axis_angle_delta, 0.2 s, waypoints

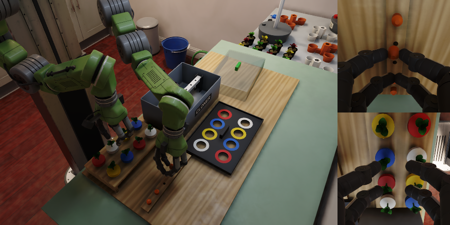R 412 -153 167, 0 0 -100, -100 0 0, 30, tips 18 -23 147, 18 23 147, -18 23 146, -18 -23 146. L 578 -113 71, 0 -21 -98, 100 0 0, 11, tips 18 13 146, 18 -15 146, -18 -4 146, -18 8 146. Base. Camera 857 -464 774, -43 56 -71, 82 58 -3

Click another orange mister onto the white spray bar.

right position: 0.0 0.0 0.0; rotation: -0.68 -0.73 -0.05 0.1; thumb: 0.0 0.0 0.0; index: 0.0 0.0 0.0; middle: 0.0 0.0 0.0; ring: 0.0 0.0 0.0
left position: -1.5 4.0 3.4; rotation: 0.36 0.93 -0.04 0.3; gripper: 0.0; thumb: 0.0 -0.4 -0.2; index: 0.0 0.7 -0.2; middle: 0.0 0.6 -0.3; ring: 0.0 -0.6 -0.3
base: 0.0 0.0 0.0
